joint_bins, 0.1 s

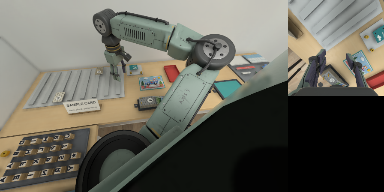R joints 80 111 -79 110 113 -93 5, 636 -157 941, -1 0 -100, 47 -88 0, 60. Torso joints 605. Base. Head -33 55. Camera 216 -40 1323, 47 -31 -82, -55 -83 0

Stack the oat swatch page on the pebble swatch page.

112 125 122 114 123 127 147 127 128 128 128 128 128 128
